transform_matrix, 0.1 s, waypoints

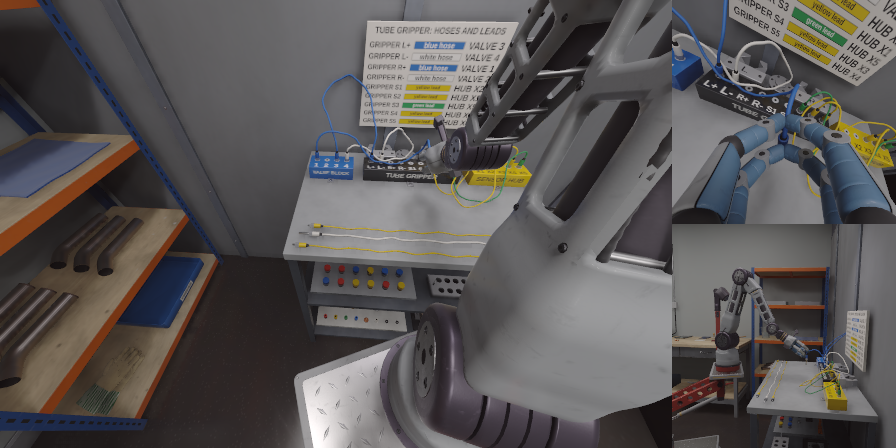R 744 -267 157, 74 -35 -57, -13 -91 39, 0, tips 20 -5 146, 18 8 147, -18 5 144, -18 -5 144. Camera 287 166 500, 64 -20 -74, -30 -95 0
matrix: 0.659 -0.126 0.741 0.744 0.220 -0.911 -0.350 -0.267 0.719 0.393 -0.573 0.157; gripper: 0.000; thumb: 0.020 -0.005 0.146; index: 0.018 0.008 0.147; middle: -0.018 0.005 0.144; ring: -0.018 -0.005 0.144

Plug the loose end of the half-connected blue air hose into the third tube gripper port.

matrix: 0.863 0.198 0.465 0.707 0.378 -0.863 -0.335 -0.296 0.335 0.465 -0.819 0.137; thumb: 0.018 0.022 0.129; index: 0.018 -0.032 0.120; middle: -0.018 -0.025 0.124; ring: -0.018 0.024 0.124
